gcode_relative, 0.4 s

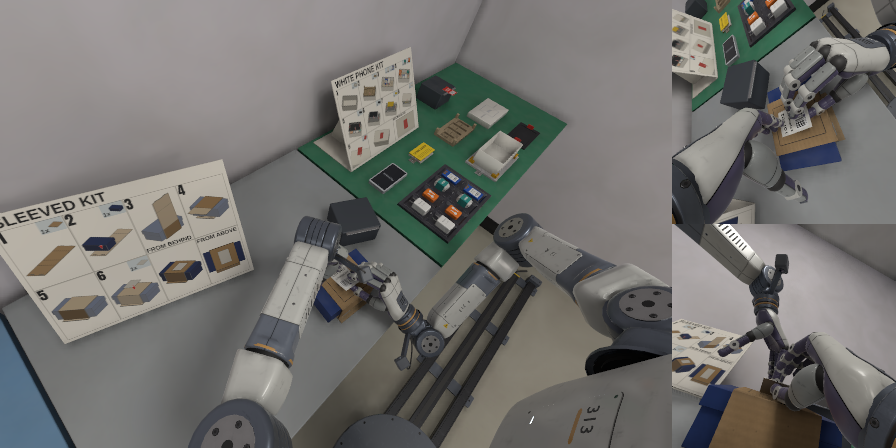R 461 -183 100, 96 15 -23, 26 -15 96, 22, tips 15 26 124, 21 63 126, 4 63 125, -13 64 121, -28 66 109. L 515 -140 97, -1 28 -96, -7 96 28, 96, tips 15 12 123, 21 -104 125, 4 -104 126, -12 -107 122, -28 -103 103. Base. Camera 358 177 789, 28 -53 -80, -77 -62 15

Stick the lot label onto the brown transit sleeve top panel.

T1 G91 G1 X-3.1 Y0.0 Z1.0 A0.0 B0.0 C0.0 S25.2
T1 M100 (thumb) -0.3 1.1 0.6
T2 M100 (middle) 0.0 -1.1 0.1
